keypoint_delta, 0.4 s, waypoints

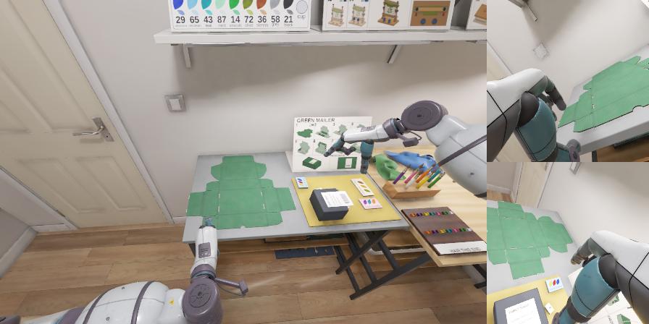R 386 453 503, -5 100 -1, -76 -3 65, 83, tips 21 -14 152, 22 125 154, 8 54 93. L -120 639 289, -13 85 51, 20 53 -83, 39, tips 22 -17 145, 22 -99 146, 8 -54 93. Base. Camera 1523, 0 67 74, 100 0 0

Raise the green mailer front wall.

R373588535512500509474497466t500500500i500504498m500500500 L500501500501502495499497503t500500500i500500500m500500500 B500500500
